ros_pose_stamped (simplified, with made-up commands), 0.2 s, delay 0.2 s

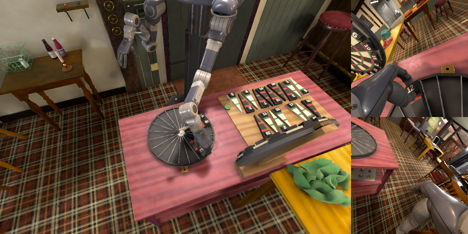R 335 -267 184, 0 0 -100, 100 0 0, 96, tips 15 -12 123, 21 106 124, 4 106 125, -13 107 122, -28 104 102. L 613 382 54, 3 5 -100, -34 -94 -6, 21, tips 14 -29 124, 23 -64 125, 6 -64 125, -10 -43 55, -22 -42 51. Base. Camera 994 475 887, -49 -31 -82, -50 86 -3
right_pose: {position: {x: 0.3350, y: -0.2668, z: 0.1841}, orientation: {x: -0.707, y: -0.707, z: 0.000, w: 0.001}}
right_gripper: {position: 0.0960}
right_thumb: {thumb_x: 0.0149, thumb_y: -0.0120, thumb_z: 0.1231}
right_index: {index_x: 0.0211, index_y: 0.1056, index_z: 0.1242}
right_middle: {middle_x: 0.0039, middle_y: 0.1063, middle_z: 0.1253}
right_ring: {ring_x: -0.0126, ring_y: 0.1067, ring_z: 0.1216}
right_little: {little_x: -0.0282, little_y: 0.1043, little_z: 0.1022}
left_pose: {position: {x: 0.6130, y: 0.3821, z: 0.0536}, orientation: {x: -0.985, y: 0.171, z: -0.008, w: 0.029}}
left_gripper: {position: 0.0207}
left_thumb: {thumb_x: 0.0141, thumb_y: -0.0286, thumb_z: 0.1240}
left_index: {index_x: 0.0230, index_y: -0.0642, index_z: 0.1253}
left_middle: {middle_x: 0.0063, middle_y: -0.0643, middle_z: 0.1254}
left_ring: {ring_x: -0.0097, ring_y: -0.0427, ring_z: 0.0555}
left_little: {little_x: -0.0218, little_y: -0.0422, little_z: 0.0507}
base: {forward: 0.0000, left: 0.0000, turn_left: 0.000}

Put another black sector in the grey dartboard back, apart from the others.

right_pose: {position: {x: 0.3351, y: -0.2666, z: 0.1841}, orientation: {x: -0.707, y: -0.707, z: 0.000, w: 0.001}}
left_pose: {position: {x: 0.6131, y: 0.3836, z: 0.0453}, orientation: {x: -0.985, y: 0.170, z: -0.003, w: 0.002}}
left_gripper: {position: 0.0061}
left_thumb: {thumb_x: 0.0147, thumb_y: -0.0489, thumb_z: 0.1177}
left_index: {index_x: 0.0218, index_y: -0.0540, index_z: 0.1221}
left_middle: {middle_x: 0.0062, middle_y: -0.0546, middle_z: 0.1211}
left_ring: {ring_x: -0.0099, ring_y: -0.0429, ring_z: 0.0552}
left_little: {little_x: -0.0214, little_y: -0.0422, little_z: 0.0507}
base: {forward: -0.0001, left: 0.0001, turn_left: 0.000}
